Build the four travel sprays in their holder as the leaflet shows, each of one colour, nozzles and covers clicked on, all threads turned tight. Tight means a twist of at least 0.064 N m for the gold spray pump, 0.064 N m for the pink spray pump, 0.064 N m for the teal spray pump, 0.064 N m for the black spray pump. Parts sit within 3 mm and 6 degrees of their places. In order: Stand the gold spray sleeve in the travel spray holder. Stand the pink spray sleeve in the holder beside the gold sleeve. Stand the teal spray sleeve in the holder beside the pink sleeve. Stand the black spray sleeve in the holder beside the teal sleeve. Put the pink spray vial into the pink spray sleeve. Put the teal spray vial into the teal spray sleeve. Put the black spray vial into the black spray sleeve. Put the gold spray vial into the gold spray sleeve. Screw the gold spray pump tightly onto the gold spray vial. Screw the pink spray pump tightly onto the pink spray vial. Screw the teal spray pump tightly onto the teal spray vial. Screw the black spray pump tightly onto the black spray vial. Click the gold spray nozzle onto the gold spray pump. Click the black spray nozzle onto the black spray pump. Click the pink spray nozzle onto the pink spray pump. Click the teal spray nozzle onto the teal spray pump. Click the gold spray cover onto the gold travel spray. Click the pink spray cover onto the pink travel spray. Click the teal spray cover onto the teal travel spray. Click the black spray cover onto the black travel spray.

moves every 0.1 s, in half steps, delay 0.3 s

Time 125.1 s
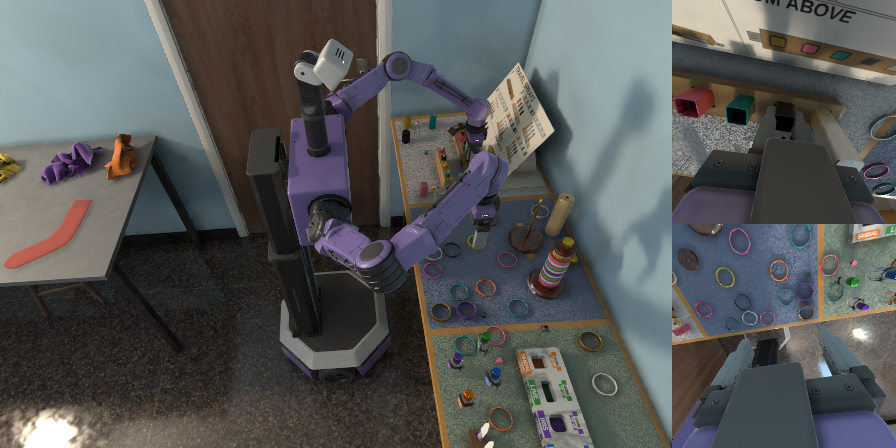C550 R575741440500600500504500400094e511700388 L609807584500600500502500400025e537711596

L500488500
L500468500
L499446502
L496428503e477466511
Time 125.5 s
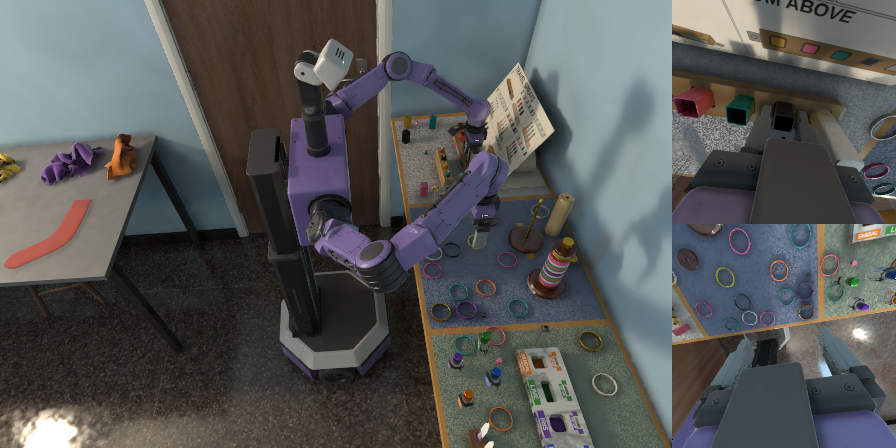C550 R575741440500600500504500400094e511700388 L609806584499600500502500400036e537710596

L483430516
L462452537500502500500
L438476566
L415492590
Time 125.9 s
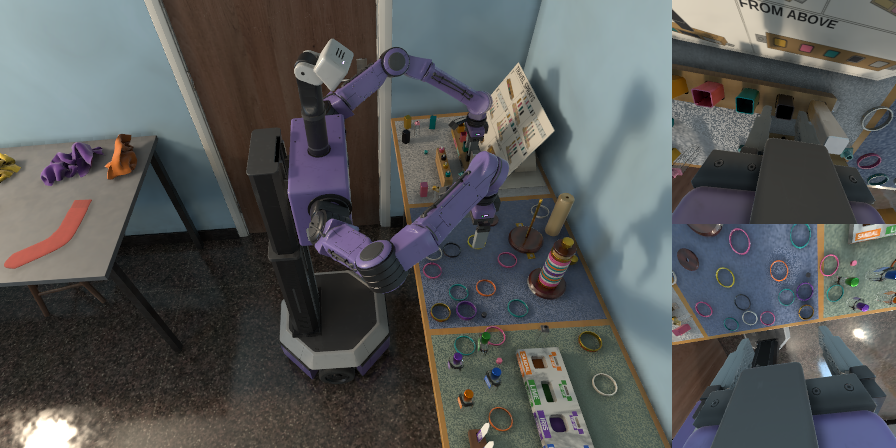C550 R575741440500600500504500400094e511700388 L609796584500600500502500400036e534705597

L398498609e408476587
L390500616e395486590
L386500619
L386502619500502500500
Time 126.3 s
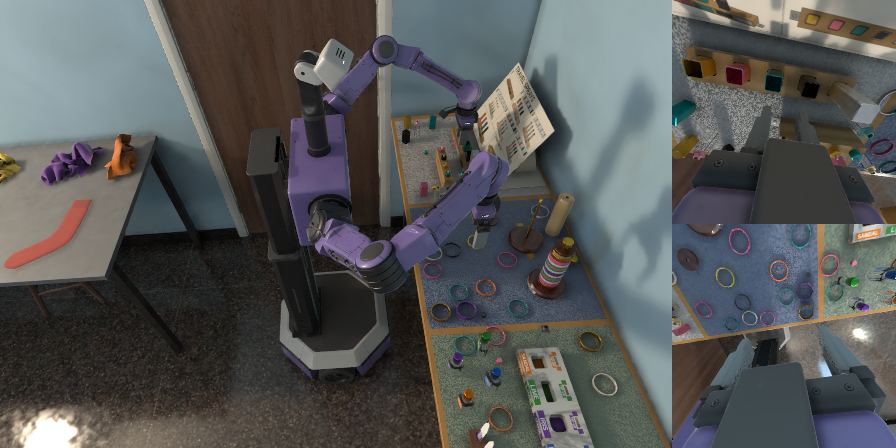C550 R575741440500600500504500400094e511700388 L597793597500600500501500400036e522700608

L390502616
L392504610e387516561
L406506595501502503500e405518546
L428512572e433512528
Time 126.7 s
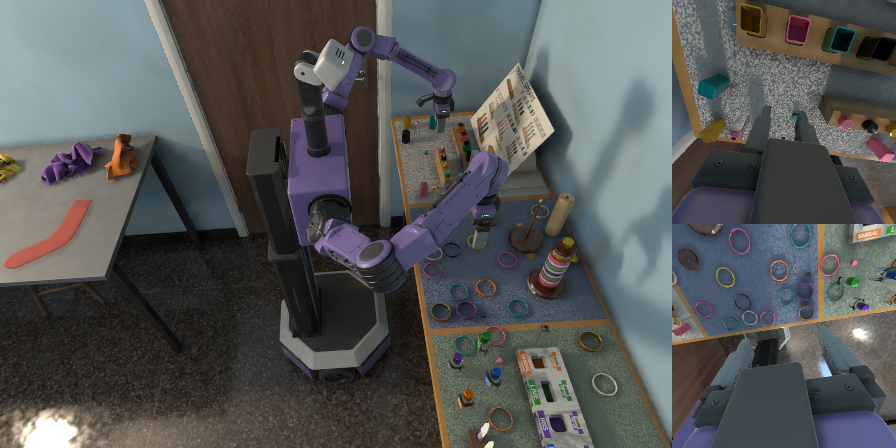C550 R575741440500600500504500400094e511700388 L580793615501600500501500400036e508699619

L454512547e464502510
Le487496500
hold
L498498504
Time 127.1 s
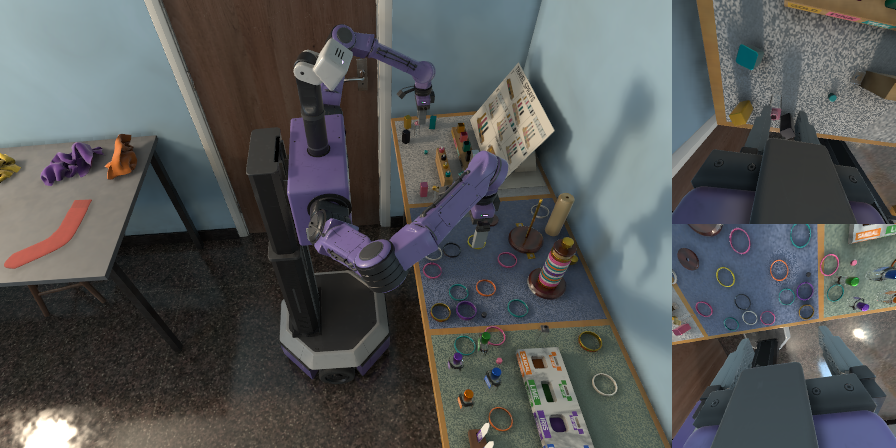C550 R575741440500600500504500400094e511700388 L566794630501600499499499400036e491701628

hold
L499500502
hold
hold
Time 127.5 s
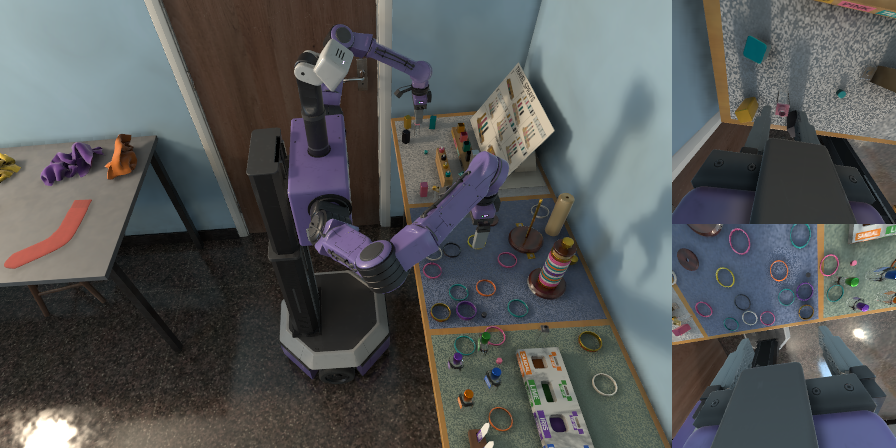C550 R575741440500600500504500400094e511700388 L564795632500600500499500400036e489701628

L500526500
L501548503
L499556502
L501540503
L500520500
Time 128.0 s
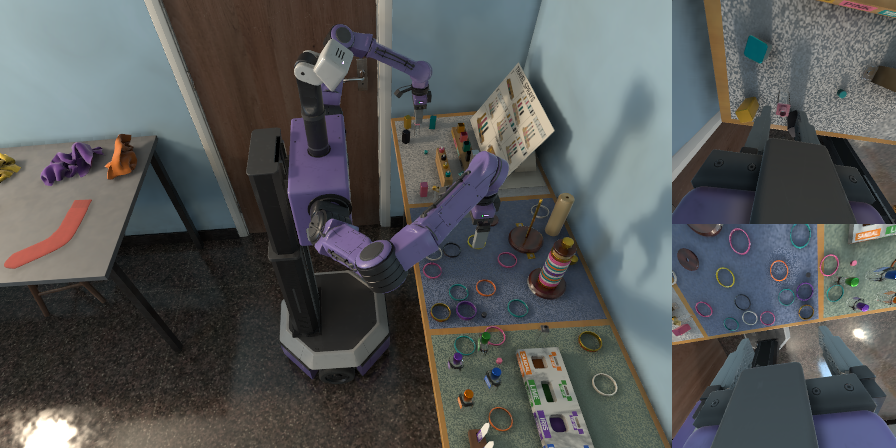C550 R575741440500600500504500400094e511700388 L564795632500600500499500400036e490701628

L500508500500500500464
hold
hold
hold
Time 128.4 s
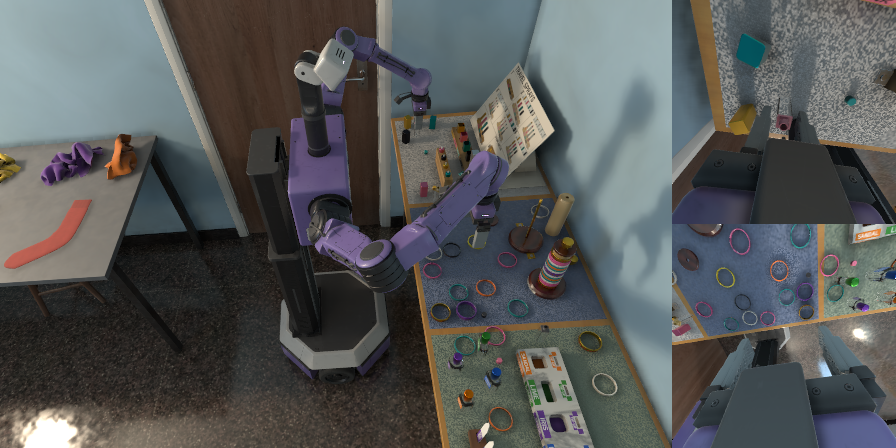C550 R575741440500600500504500400094e511700388 L564803632500600500500500400036e492704629

L500498500
L503480499
L512456494e492486494
L536422484e508474484
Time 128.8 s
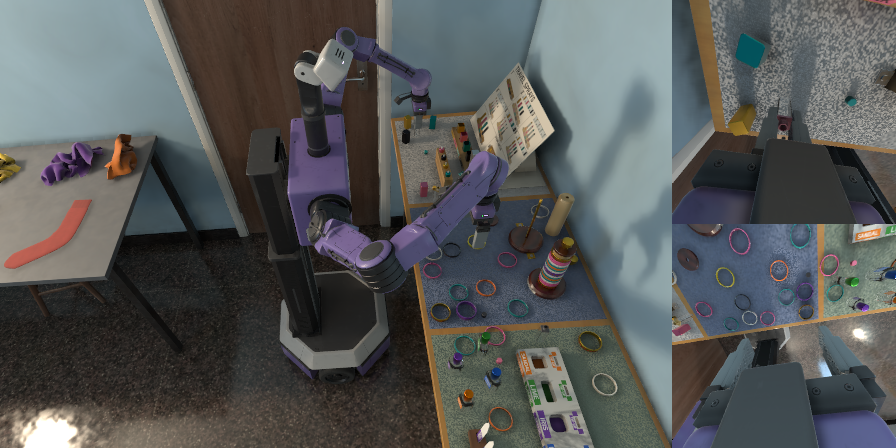C550 R575741440500600500504500400094e511700388 L564803632500600500500500400020e493704629

L567400472e531468473
L602406458500498500500
L628430446
L645462436
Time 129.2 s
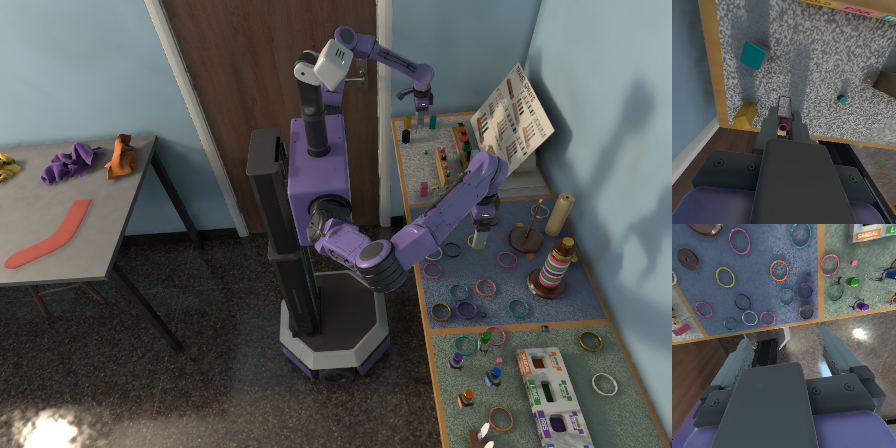C550 R575741440500600500504500400094e511701388 L567795631500600500500500400020e492702628

L651484434
L641498436499498497500
L624502444
L590502459
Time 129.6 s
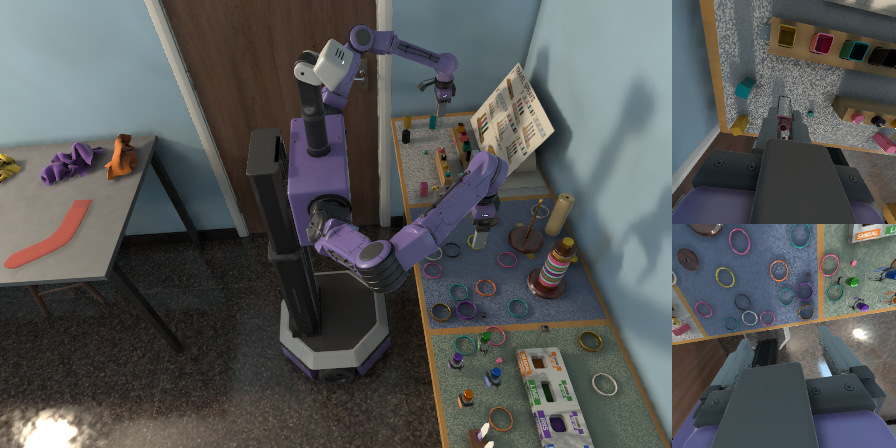C550 R575741440500600500504500400094e511700388 L588784622499600500500500400020e507698619

L557502474
L528508489
L510512498
L501512503
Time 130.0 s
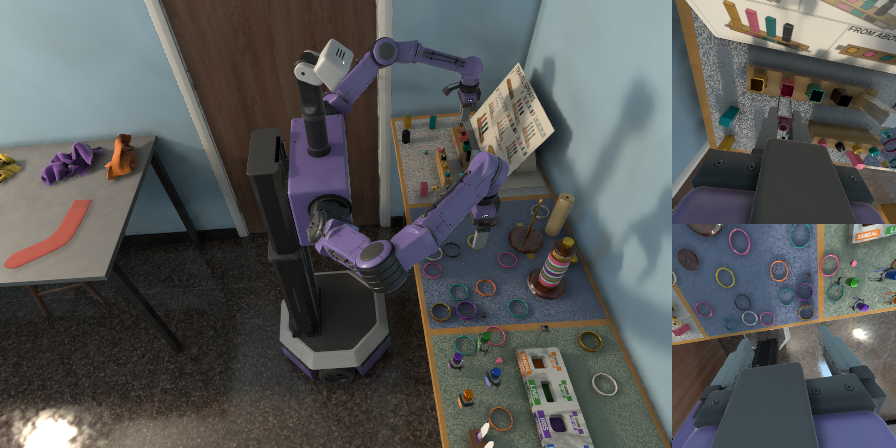C550 R575741440500600500504500400094e511700388 L607784613499600500501500400020e526704607

L501508503
Le499506506
L500500500
hold
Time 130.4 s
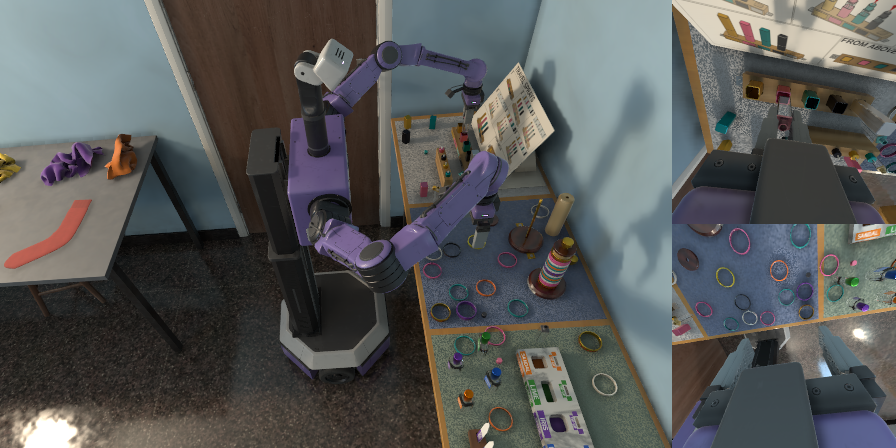C550 R575741440500600500504500400094e511700388 L609786613500600500501500400020e529706605

hold
hold
L499504502500500500506
L501510503
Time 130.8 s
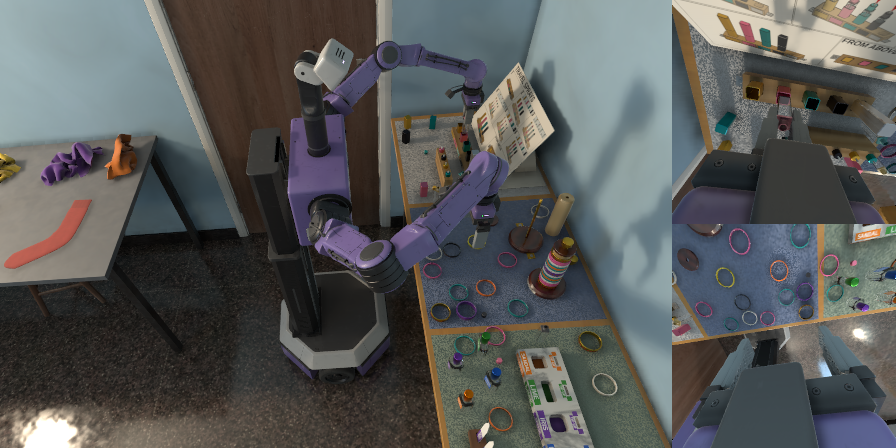C550 R575741440500600500504500400094e511700388 L609786613500600500501500400020e529707606

L501526503501500503500
L501542503
L500558500
L500566500
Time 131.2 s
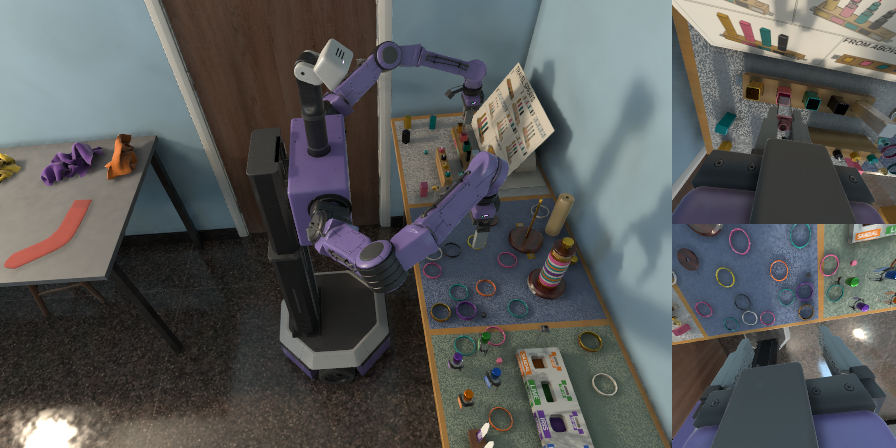C550 R575741440500600500504500400094e511700388 L609787613500600500501500400020e529707606

L500560500
L500548500
L500528500
hold
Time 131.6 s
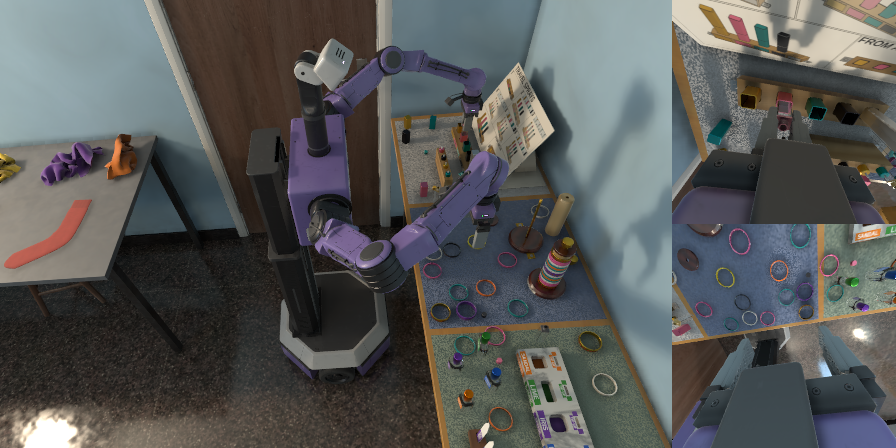C550 R575741440500600500504500400094e511700388 L609798613499600500501500400020e532712605

hold
hold
hold
L500502500500500500511
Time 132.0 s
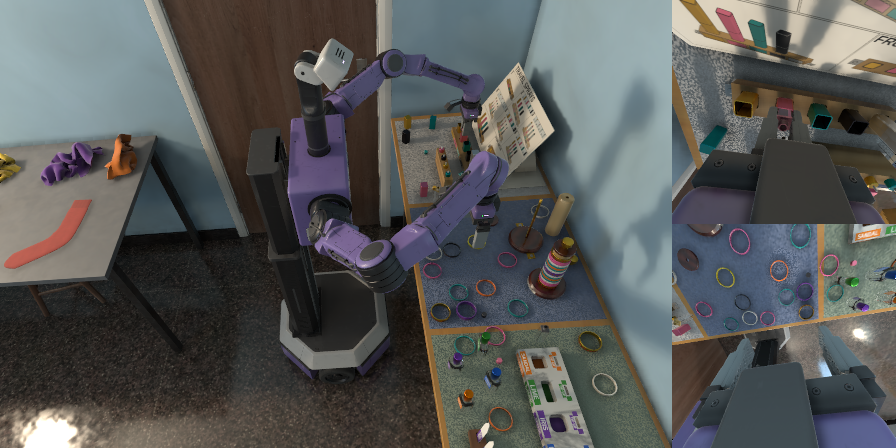C550 R575741440500600500504500400094e511700388 L609801613499600500501500400020e533713605

hold
L500496500
L500476500
L500452500
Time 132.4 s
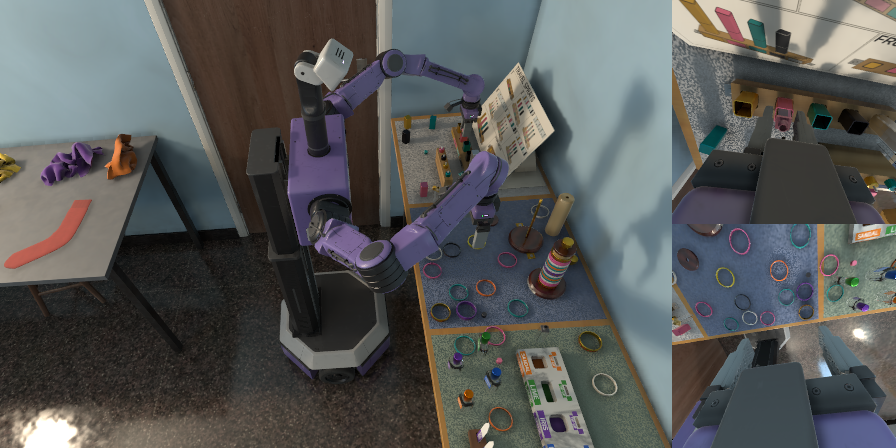C550 R575741440500600500504500400094e511700388 L609801613499600500501500400031e533713605

L499418497
L497394488500498500506
L491396458500492500500e472442493
L482416425500486500500e472438484
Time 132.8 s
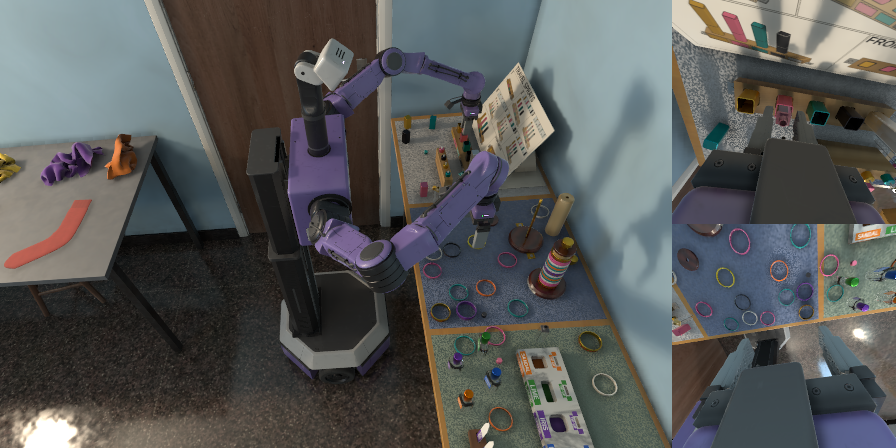C550 R575741440500600500504500400094e511700388 L609797613499600500501500400031e532712605

L474448386500478500500e477438474
L469474359500474500500
L466492344500470500500
L464502339500470500500
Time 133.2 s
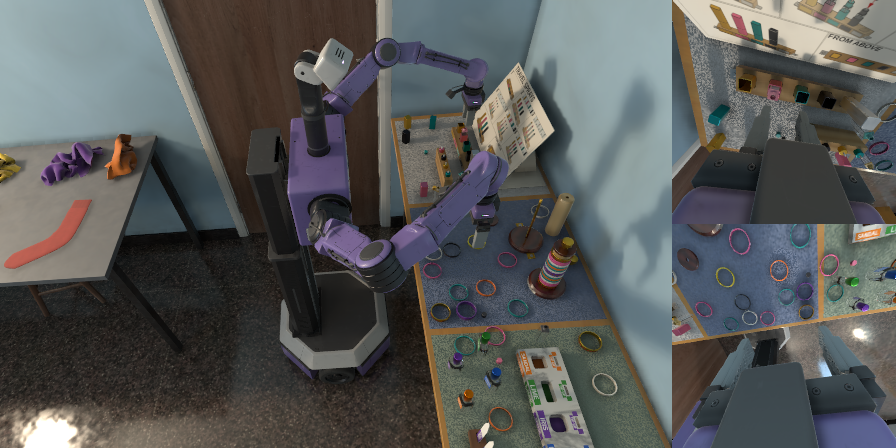C550 R575741440500600500504500400094e511700388 L607780603500600500508500400037e527700603

L463522336498470499500
L464544339497470501500e516476424
L467568356497472501500e526496426
L472578378497476501500e532510433
